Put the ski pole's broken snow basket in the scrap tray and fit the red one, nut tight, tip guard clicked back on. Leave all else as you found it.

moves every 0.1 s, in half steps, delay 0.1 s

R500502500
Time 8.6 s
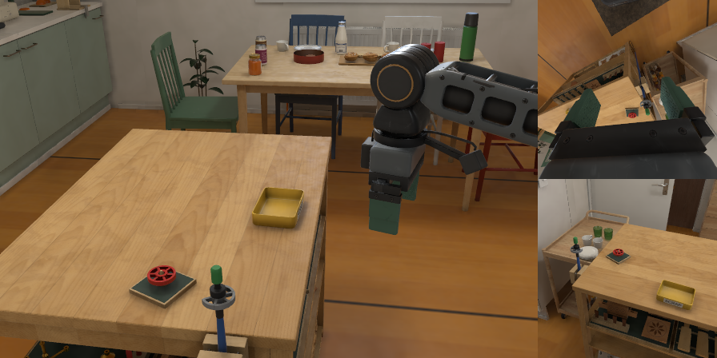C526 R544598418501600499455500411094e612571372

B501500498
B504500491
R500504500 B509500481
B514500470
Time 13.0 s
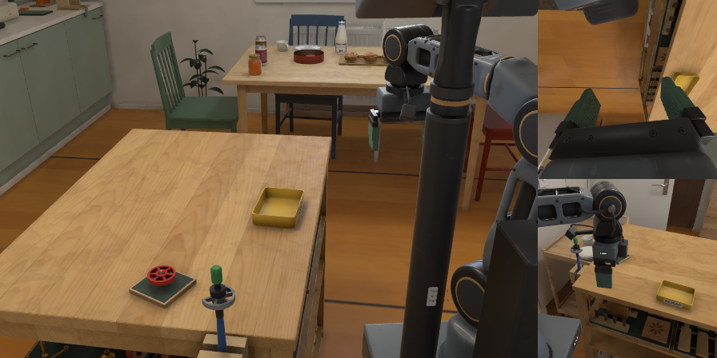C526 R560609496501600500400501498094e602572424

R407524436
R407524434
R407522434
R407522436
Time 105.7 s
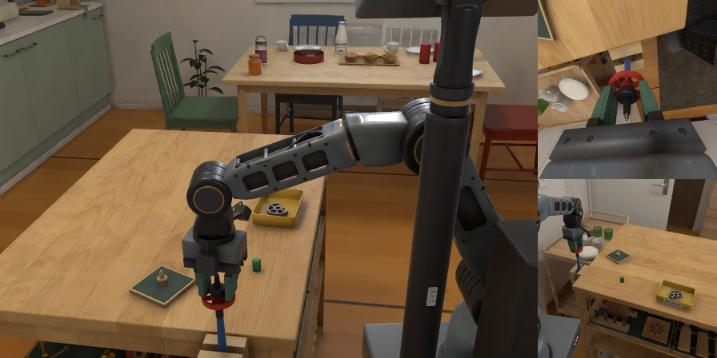C526 R477648439500600500600500506036e559579437

R500504500502384500500
R500502500500382500500
R500502500500388500464
R500502500502408500500
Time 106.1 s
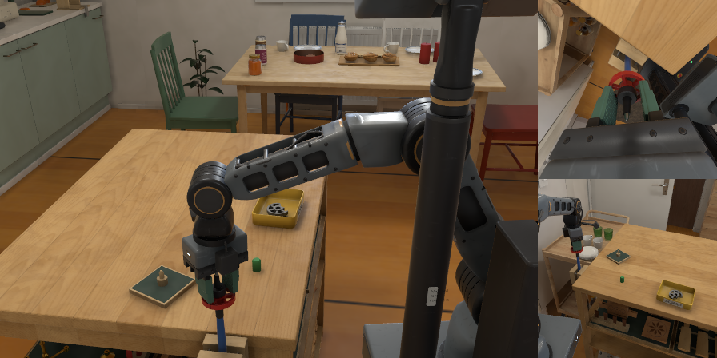C526 R477648439500600500570500571036e559579437

R500502500502432500500
R500502498500462500500
hold
R500502500500498500500
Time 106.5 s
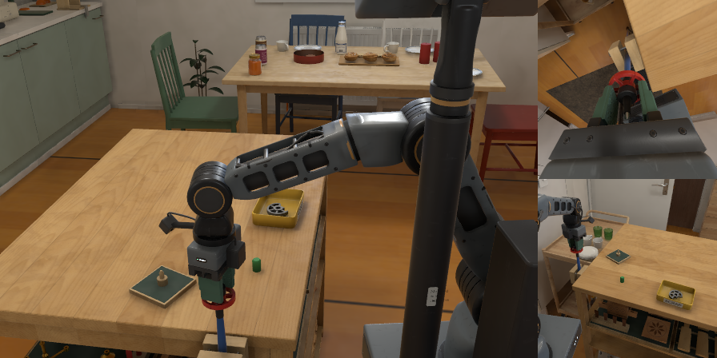C526 R477648439500600500535500594027e559579437

hold
hold
hold
R500502500500546500500
R500502500500594500500
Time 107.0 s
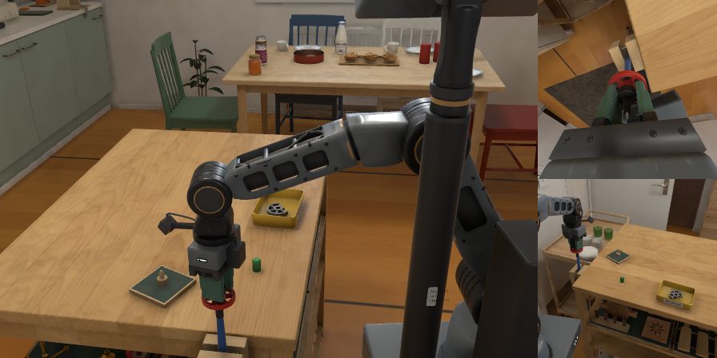C526 R477648439500600500546500589027e559579437

R500502500498614500500
R500502500498614500500
R500502500498616500500
R500502500498616502500
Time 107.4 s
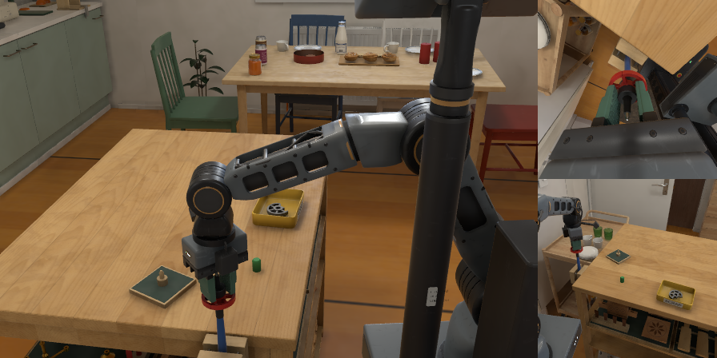C526 R477648439500600501593499537027e559579437

R500502500498618502500
R500502500498618502500
R500502500498618502500
R502502500498616502500
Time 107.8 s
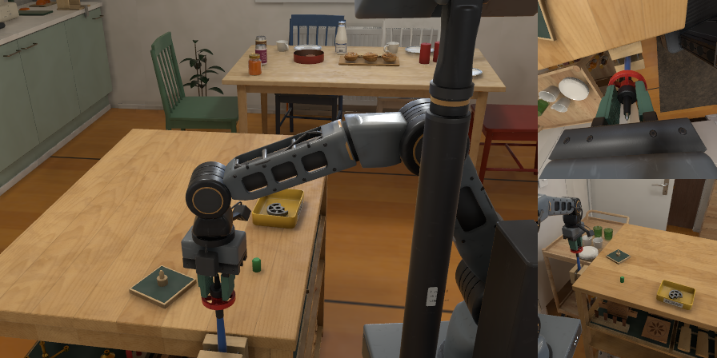C526 R477648439501600500589500455027e559579437

R502502500498616502500
R502502500500616502500
R502502500500616500500
R502502500498614500500
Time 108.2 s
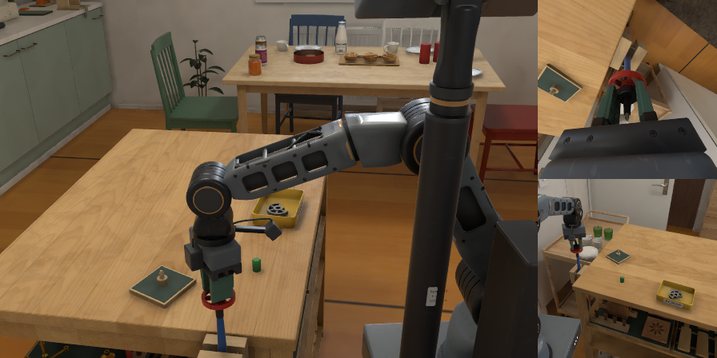C526 R477648439500600500516500401027e559579437

R502502500498614500500
R502504500498616502500
R502504500498618502500
R502502500498618500500
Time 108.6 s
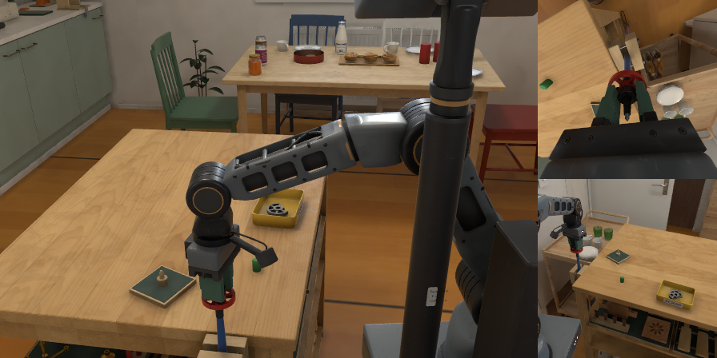C526 R477648439500600501447500415027e559579437

R502502500498616500500
R502502500498616502500
R500502500498616502500
R500502500498616502500
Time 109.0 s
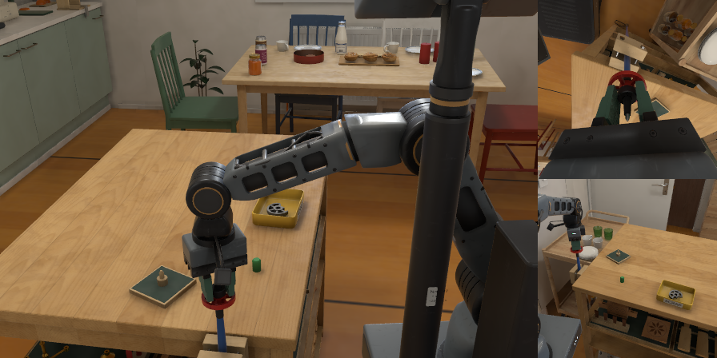C526 R477648439500600501402501482027e559579437

R500502500498616502500
R500502500498616502500
R500502500498616502500
R500502500500612502510
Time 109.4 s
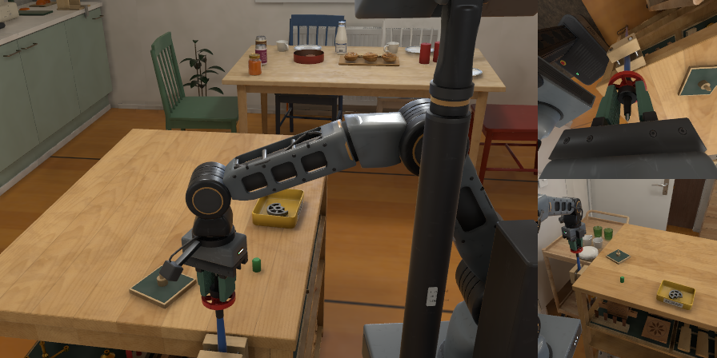C526 R477648439501600500421500561027e559579437

R500502500500594502509
R500502500500568502500
R500502500500536502500
R500504500500514500500
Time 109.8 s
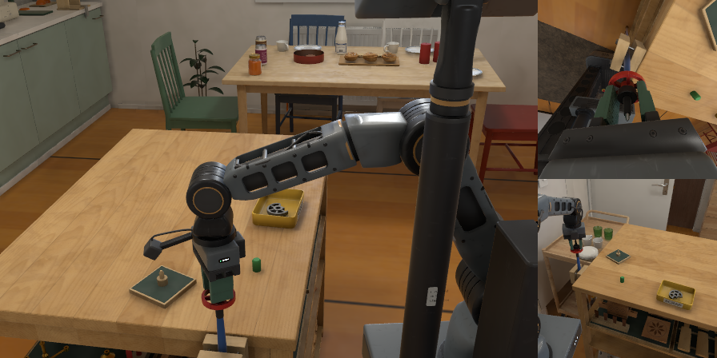C526 R477648439500600500471500596037e559579437

R500504500500502500500
hold
hold
hold
R500502498500456500500
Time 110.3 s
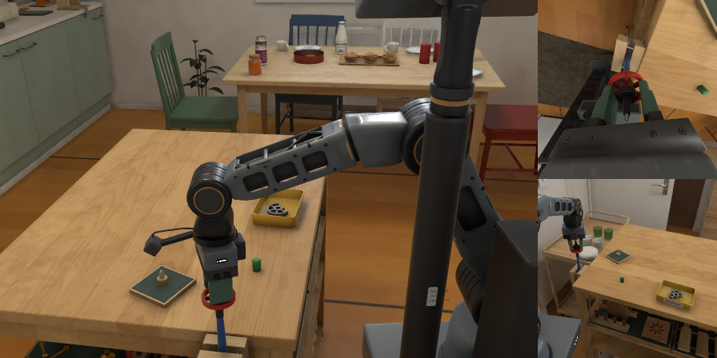C526 R477648439500600500472500596036e559579437

R500502498500414500500
R500502500502392500500
R500502500502392500500
R500502500502390500500
